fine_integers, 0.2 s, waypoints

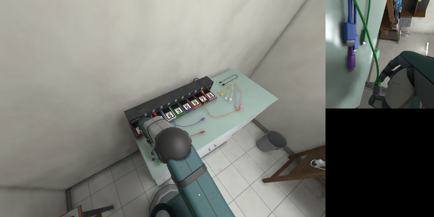R 29 367 45, -52 -54 -66, 72 -69 0, 4, tips 18 32 107, 19 59 108, 6 44 64. Base. Head 60 55. Camera -24 235 784, 29 50 -82, 87 -50 0
2878,36671,4473,23886,10210,-10848,432,1777,3192,10707,1879,5855,10767,648,4392,6381,0,0,0,10489,9597

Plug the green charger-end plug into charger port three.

2842,36785,4483,23821,10685,-11144,0,1785,3882,10218,2027,4946,10256,647,4388,6365,-7,0,2,10487,9596
